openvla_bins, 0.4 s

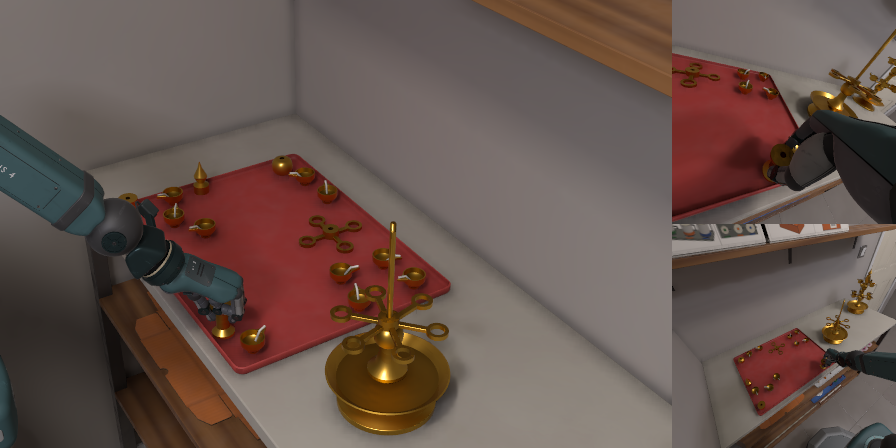R -164 133 1412, 5 63 78, 99 9 -14, 6, tips 15 30 124, 16 59 125, 7 43 69. Base. Camera 930, 0 -83 -55

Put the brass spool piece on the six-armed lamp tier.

151 93 89 128 136 134 0 128 128 128 128 128 128 128 128 125 128 128 128
